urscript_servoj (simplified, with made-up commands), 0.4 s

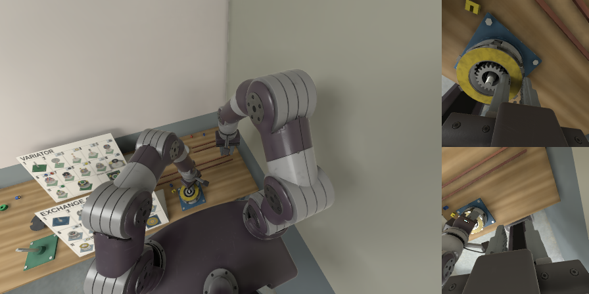R joints -1 -2 36 109 1 37 15, 365 -182 1164, 0 1 -100, -25 -97 -1, 31. L joints -32 41 43 86 1 10 62, 359 4 931, 0 0 -100, 51 -86 0, 21. Torso joints 890. Base. Camera 11 -26 1755, 54 -19 -82, -34 -94 0
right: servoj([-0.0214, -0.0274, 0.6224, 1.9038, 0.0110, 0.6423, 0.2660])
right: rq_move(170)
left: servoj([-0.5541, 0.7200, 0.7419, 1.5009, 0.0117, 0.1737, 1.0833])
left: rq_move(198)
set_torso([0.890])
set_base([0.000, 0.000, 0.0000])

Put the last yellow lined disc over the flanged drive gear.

left: servoj([-0.5492, 0.7204, 0.7438, 1.4990, 0.0611, 0.1718, 1.0295])
left: rq_move(230)
